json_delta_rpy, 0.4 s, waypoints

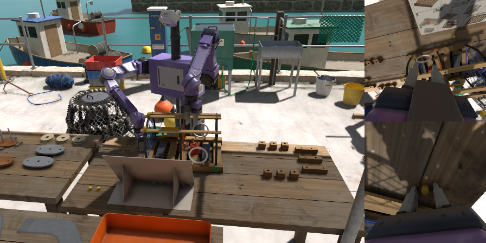R 395 -77 19, 0 0 -100, -58 -81 0, 40. L 489 350 347, 0 0 -100, 0 -100 0, 34. Base. Camera 1629 979 1033, -76 -46 -46, -50 86 -2

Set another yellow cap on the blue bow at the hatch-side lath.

{"right": {"position": {"x": 0.2, "y": 0.0, "z": 0.0}, "grip": 0.00}, "left": {"position": {"x": 0.4, "y": 0.0, "z": -0.3}}}
